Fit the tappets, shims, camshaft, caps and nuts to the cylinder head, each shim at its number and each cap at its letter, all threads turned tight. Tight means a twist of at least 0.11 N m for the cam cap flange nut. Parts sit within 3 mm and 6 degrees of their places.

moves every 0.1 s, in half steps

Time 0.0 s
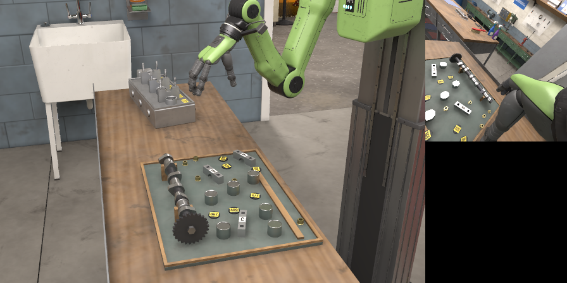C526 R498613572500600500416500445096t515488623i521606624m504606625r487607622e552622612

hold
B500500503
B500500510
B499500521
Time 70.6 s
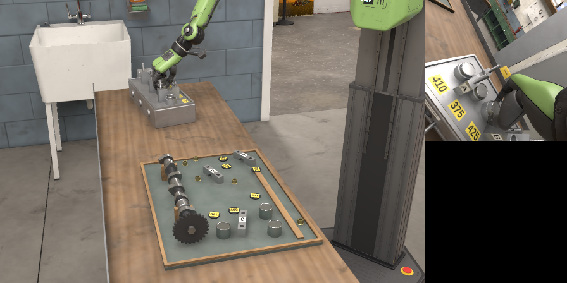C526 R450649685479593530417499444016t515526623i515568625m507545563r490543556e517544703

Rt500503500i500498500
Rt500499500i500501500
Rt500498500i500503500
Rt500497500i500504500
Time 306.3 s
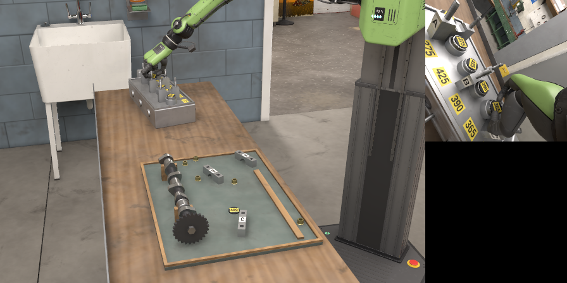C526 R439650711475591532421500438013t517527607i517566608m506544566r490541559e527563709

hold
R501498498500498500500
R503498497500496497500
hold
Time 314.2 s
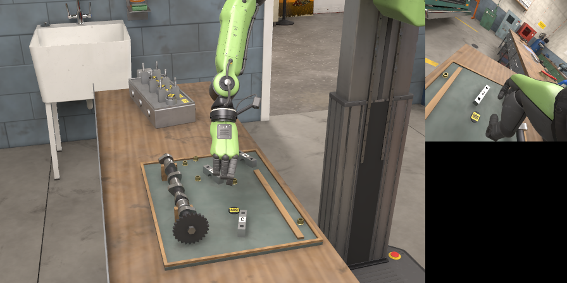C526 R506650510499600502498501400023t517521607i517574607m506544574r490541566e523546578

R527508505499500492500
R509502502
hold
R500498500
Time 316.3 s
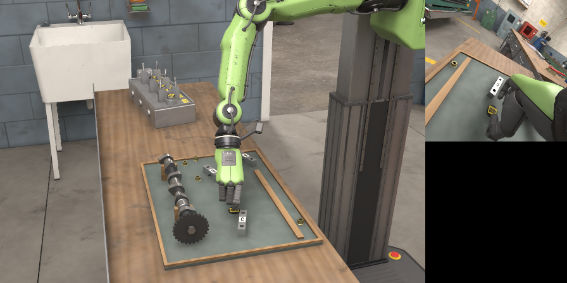C526 R509668511501600501498502400023t517521607i517574607m506544574r490541566e523565579

R500528500e501528498
hold
R500502500
hold
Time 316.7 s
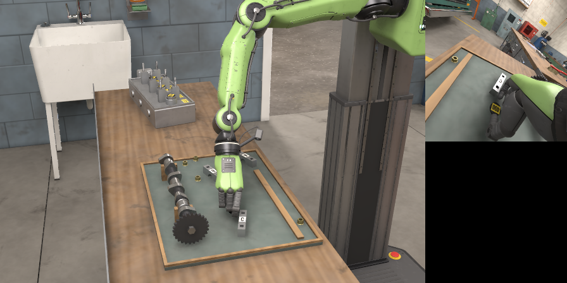C526 R508672510501600502498502400023t517521607i517574607m506544574r490541566e523568579

R502500501
hold
R500502500500502500500
R500504500500510500500
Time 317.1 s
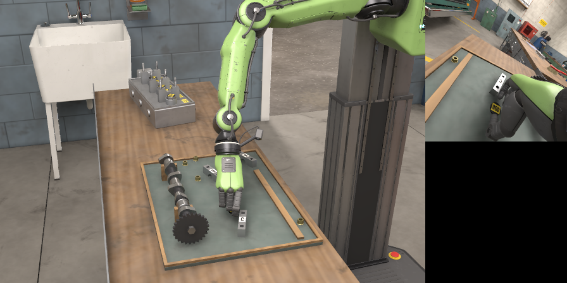C526 R509672511501600501497501400023t517521607i517574607m506544574r490541566e523568579

R500506500502518501500
R500506500500524503500
R501506498499524502500
R500504500497524500500
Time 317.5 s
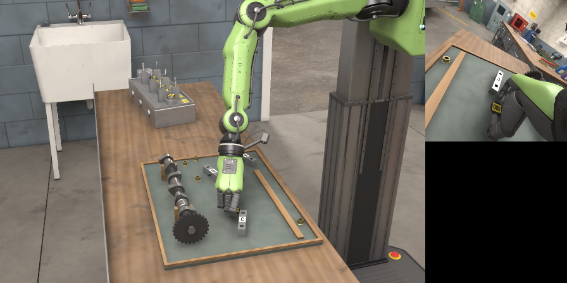C526 R508673510500600501482501402023t517521607i517574607m506544574r490541566e523568578

R500504503497524500500
R500502503499516502500
hold
hold
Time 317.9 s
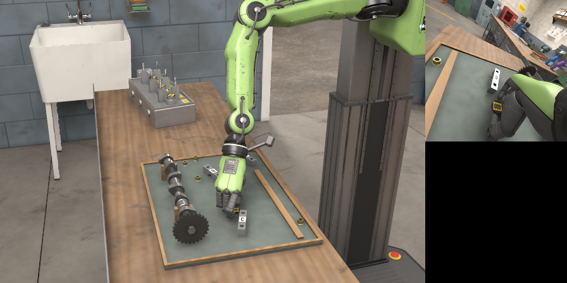C526 R508674511500600500471500404023t517521607i517574607m506544574r490541566e523568578

Rt500504500i500497500
Rt500505500i500495500
hold
Ri500495500
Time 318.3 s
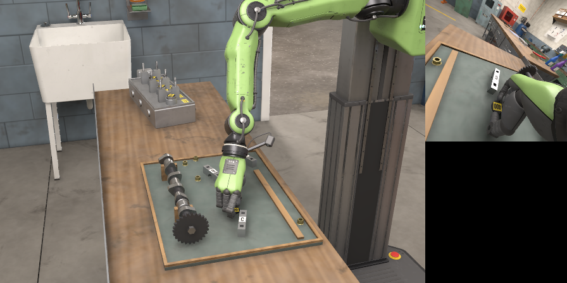C526 R508674511500600500471500404017t517525607i517569608m506544574r490541566e523567578

Ri500495500
Rt500501500
Rt501502500i501495500
Rt501503500i501495500
Rt500501499i500499499
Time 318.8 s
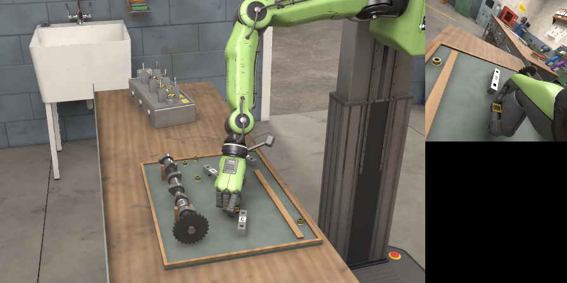C526 R508673511500600500471500404014t517526607i518565608m506544574r490541566e523567578

Rt500503498i500497498m500500498r501500499
Rt500506497i501495497m500500497r500500497
Ri501494497
Rm500500497r500500497
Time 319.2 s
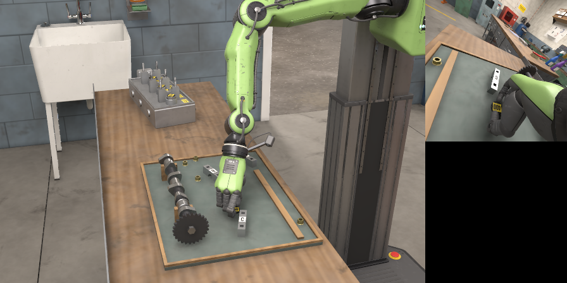C526 R508674511500600500471500404013t517527607i517566608m506544572r490541563e523567578

Ri501493497m500500497r500500497
Rm500500497
Rm500500497r500500497
hold
Rm500500497r500501497
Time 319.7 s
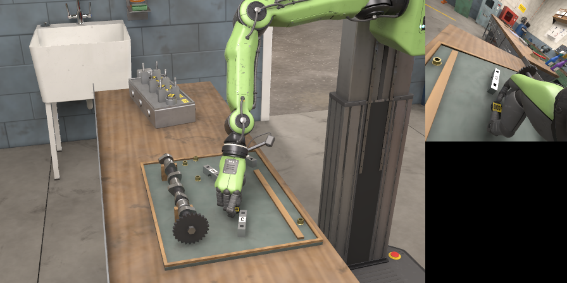C526 R508674511500600500471500404013t517527607i517566608m506544567r490541559e523567578

R500494500
R500482500m500500497r500501498e499484502
R500466500e500468503
R502454501m500501498r500501499e501456498
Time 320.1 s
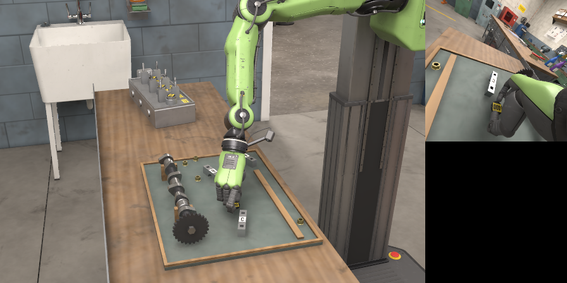C526 R508669511500600500471500404013t517527607i517566608m506544564r490542557e523564578

R502444501e501448493
R502442501e502448491
R502444501e502450494
R502444504e500454497
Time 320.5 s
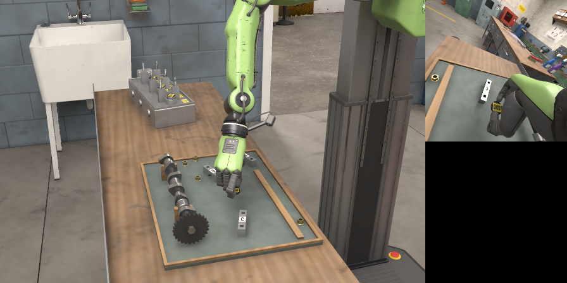C526 R508658510500600501471501404014t517527607i517566608m506545563r490543556e523553577

R500448506e500456500
R502446507e500456500
R502446507e500456500
R502448504e500456500
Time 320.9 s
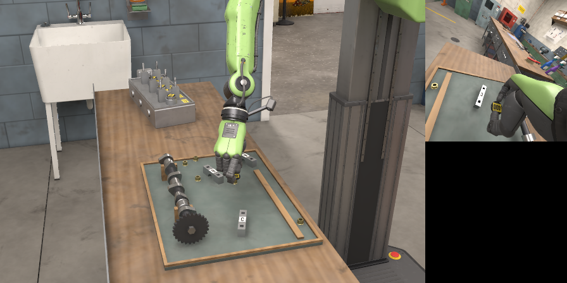C526 R508648510500600501471501404014t517527607i517566608m506545563r490543556e523543576

R502448504e499456502
R502452504e499460504
R502464504e498468511
R502482504e498486509
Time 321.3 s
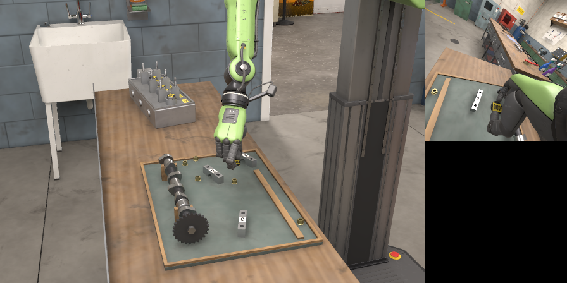C526 R508640511500600500471500404014t517527607i517566608m506545563r490543556e523534578

hold
hold
hold
hold
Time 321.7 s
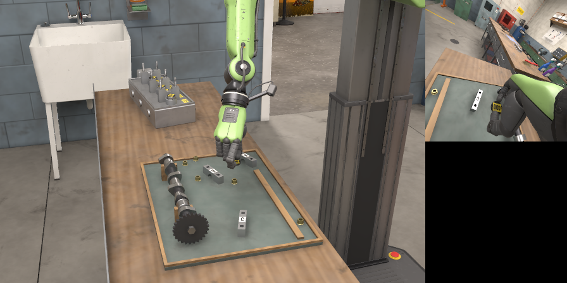C526 R508640511500600500471500404014t517527607i517566608m506545563r490543556e523534578

hold
R496498502
R485498505500504500500
R463500513500508500500
R438502523500510500500
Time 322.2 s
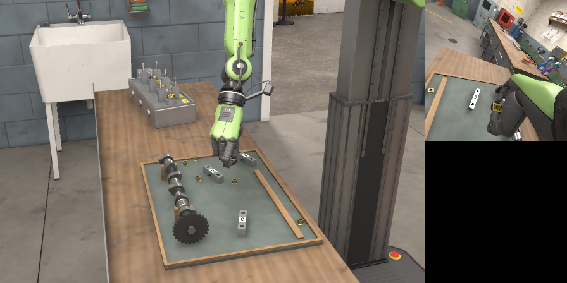C526 R505640512500600500469500405014t517527607i517566608m506545563r490543556e523534579

R416500533500514500500
R403496546500518500500
R394494559500520500500
R389490571500522500500
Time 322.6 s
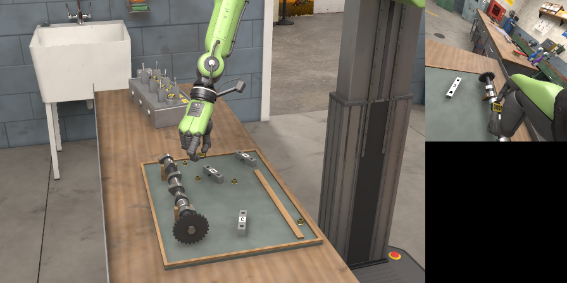C526 R485639521500600500457500410014t517527607i517566608m506545563r490543556e522538584

R388486581500522500500
R396482587499522502500
R409480588499522502500
R424478582502520501500
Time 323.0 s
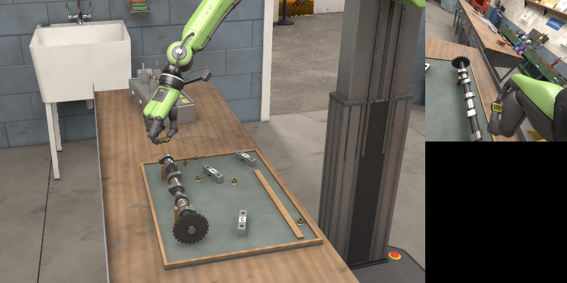C526 R463636539500600499443500418014t517527607i517566608m506545563r490543556e522542591

R440480573502516501500
R456484557502512501500
R473488535
R488494516500502500500t499505498m500500499r500501499
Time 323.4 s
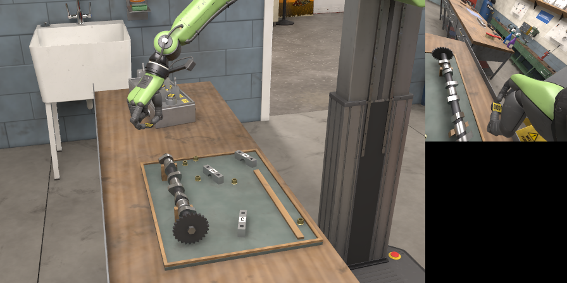C526 R453633551500600500436500423014t517527607i517566608m506545563r490543556e522544594

hold
hold
hold
B497500498
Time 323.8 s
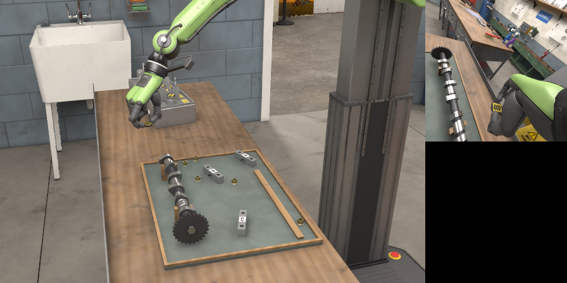C526 R452632552500600500436500423014t517527607i517565608m506545562r490544555e522544595

B489500492
B478500483
B467501475
R497500513 B457501468
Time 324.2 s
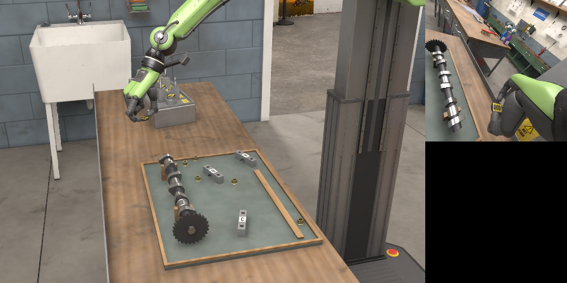C526 R447632567500600500433500426014t517527607i517565608m506545562r490544555e519544608

B448502462
B441502457
R500498503 B436503453
B432503452
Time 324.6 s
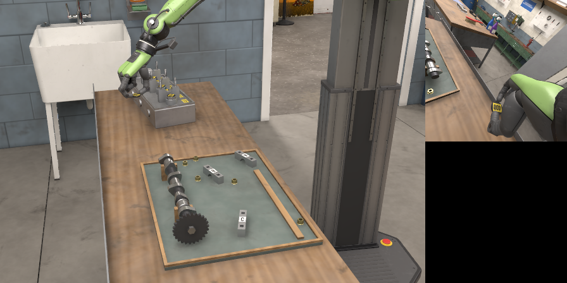C526 R437633609500600500425500433014t517527607i517565608m506545562r490544555e512544647

R500498506 B432503451
B432503451
B435503452
B439503455
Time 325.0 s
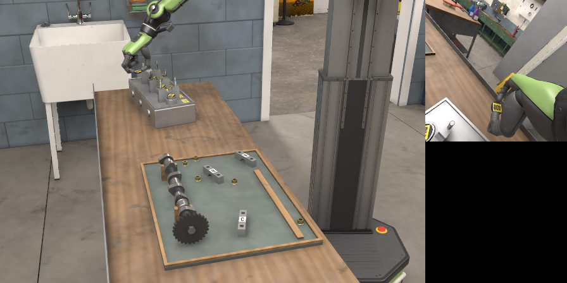C526 R431633676500600500415500447014t517527607i517565608m506545562r490544555e511544694

R501498496 B445502460
B453502466
B462501473
B473501480
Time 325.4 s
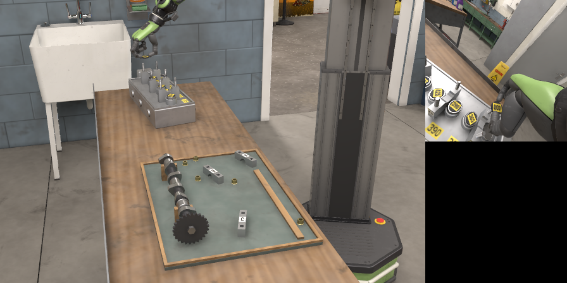C526 R432632715500600499411499455014t517527607i517565608m506545562r490544555e514544728

R499498492 B484501489
R499500489
R499500489
hold
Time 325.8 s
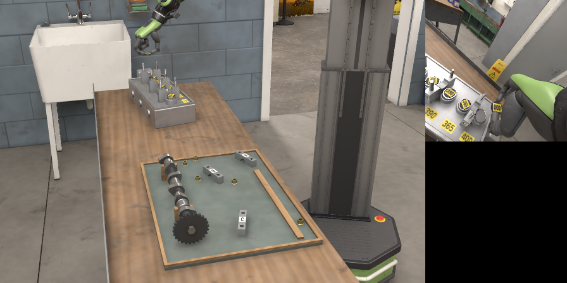C526 R433632725500600499409499458014t517527607i517565608m506545562r490544555e515544734

hold
hold
hold
hold
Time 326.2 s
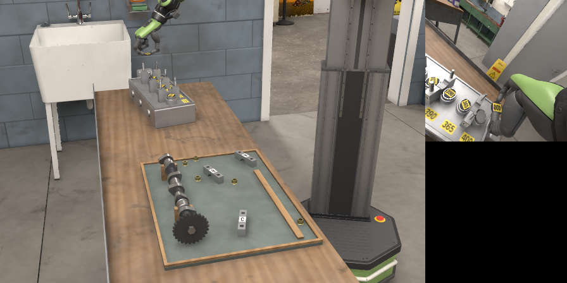C526 R433632725500600500409500458014t517527607i517565608m506545562r490544555e515544734

hold
B500500500
R500496497
R501490496500500497500
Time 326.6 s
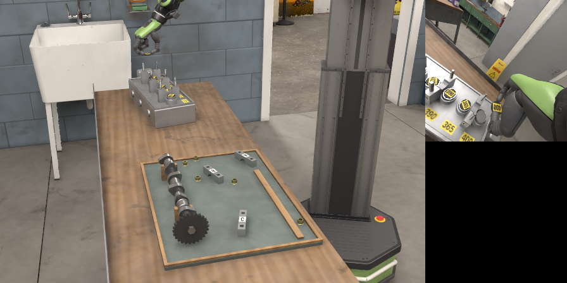C526 R433632725500600500409500458014t517527607i517565608m506545562r490544555e515544734

R501488493501498496500
R501492493
hold
hold
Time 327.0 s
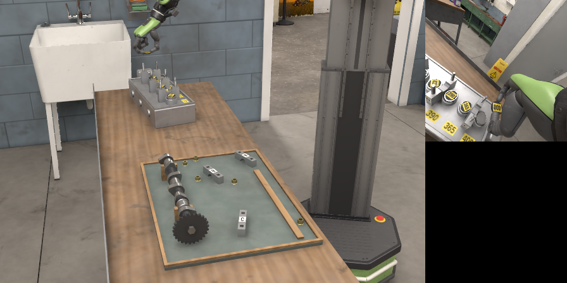C526 R433631723502600500410502457014t517527607i517565608m506545562r490544555e514542733

hold
R502500501
R501508498e500510500
R501524498e500524500
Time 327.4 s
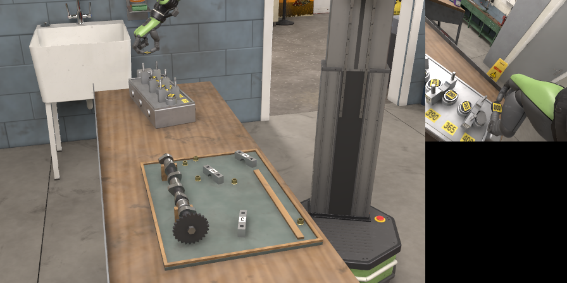C526 R433631723502600500410502457014t517527607i517565608m506545562r490544555e514543733

R500540500e502540501
R499552502e502548501
R499554502e503550503
R500552500e502548501
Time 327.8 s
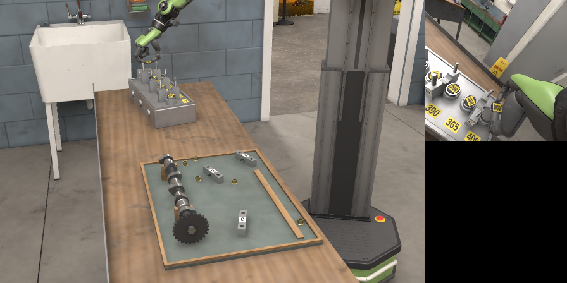C526 R434640724501600500410501457014t517527607i517565608m506545562r490544555e514553733

R498548499e502546501
R498540499e498542499
R497524500e497530497
hold
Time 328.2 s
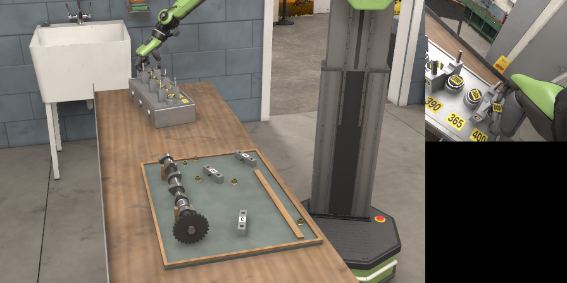C526 R434649723502600500410501457014t517527607i517565608m506545562r490544555e514561733

hold
hold
R503500500
hold
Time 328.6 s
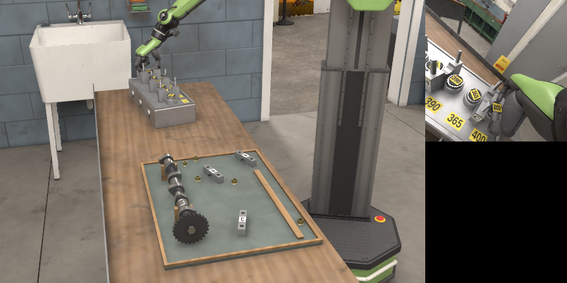C526 R433650724502600500410502457014t517527607i517565608m506545562r490544555e514561733

R501502498
R501504498
R503506500499502502500
R503506500
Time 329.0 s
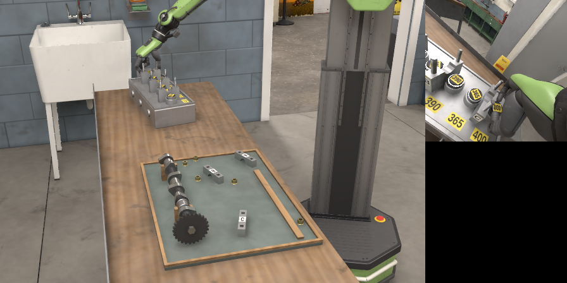C526 R434650723501600500409501457014t517527607i517565608m506545562r490544555e514562733

R501506498
hold
Rt500503499i501496499
Rt500501500i500499500
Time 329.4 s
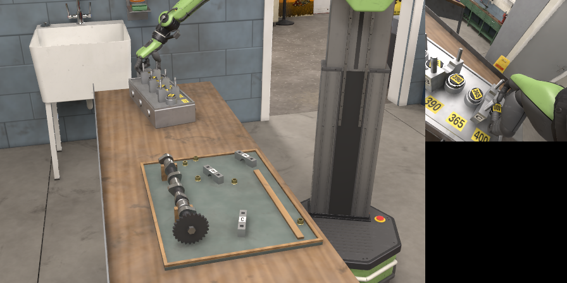C526 R434651723501600500409501458014t517527607i517565608m506545562r490544555e514563733

Rt500498500i500501500
R502500501t500497501i500503500
Rt499495500i499505500
Rt500496500i499505500m500499505r500498504
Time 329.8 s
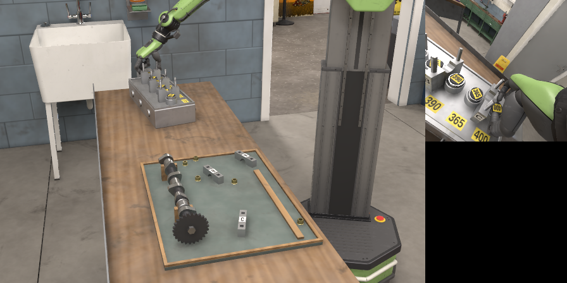C526 R434651723501600500409501458017t516525608i517567608m506545562r490544555e514563733

Rt500498499m500498507r500497506
Rm500499509r500498507
Rm500500506r500499506
Rm500500505r500499505
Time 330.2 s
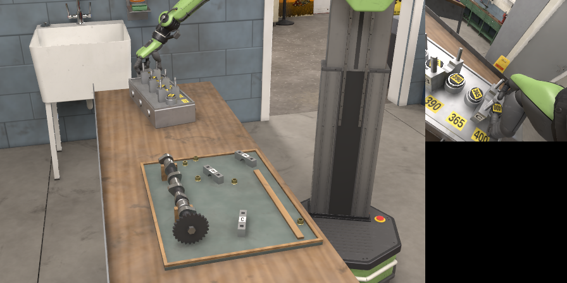C526 R434651723501600500409501458021t516522607i517571608m506543571r490541563e514563733

hold
Rm500500502r500500502
hold
R500496500e502494501
R500484500e502484501
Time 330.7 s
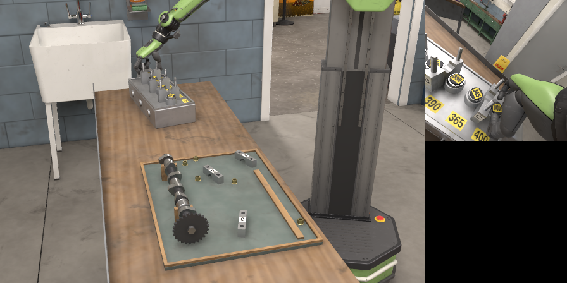C526 R434651723501600500409501458021t516522607i517571608m506543574r490540566e514562733

R500468500e500470500
R503454500e498458499
R503446500e498452499
R503446500500500503500e498450499
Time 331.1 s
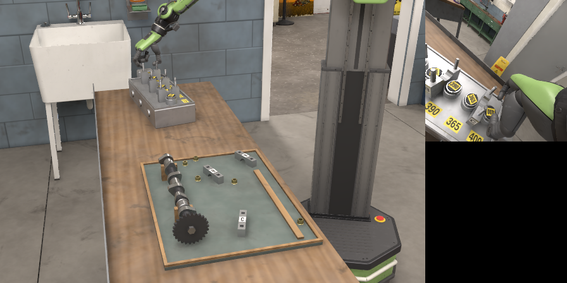C526 R433642723502600500409501458021t516522607i517571608m506543574r490540566e514554733

R503452500e500454500
R504452498e500454500
R504452498e500454500
R504458498e502456501
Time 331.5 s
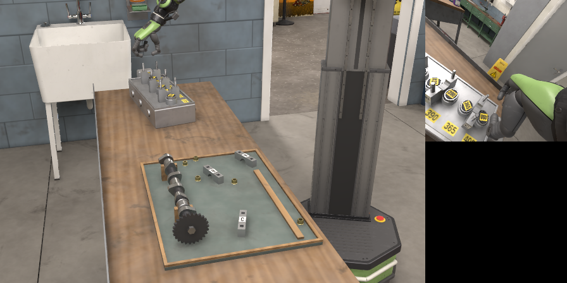C526 R433632723501600500410501457021t516522607i517571608m506543574r490540566e514544733

R504474501e502470504
hold
R502500501
hold
